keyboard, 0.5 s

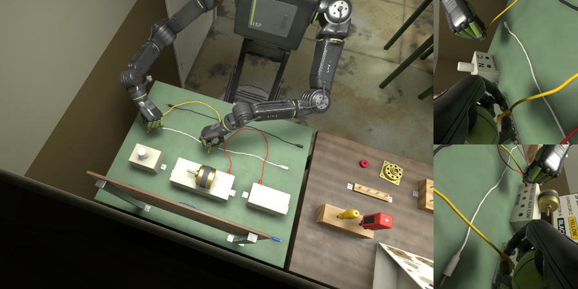R -255 986 463, -23 86 -46, 89 0 -45, 2, tips 18 34 106, 18 57 108, 7 45 63, -10 43 56, -22 42 51. L -6 987 378, -9 86 -50, 98 -1 -20, 1, tips 17 -34 106, 20 -57 108, 6 -45 63, -10 -43 56, -22 -42 51. Base. Camera 1057, 2 93 37, 100 -2 0

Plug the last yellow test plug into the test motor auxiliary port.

R> a7 f29 s39 q6 x2 thumb 0 -3 2 index 0 2 1 ring 0 1 0 L> a35 f29 s30 e5 x1 thumb 1 -1 0
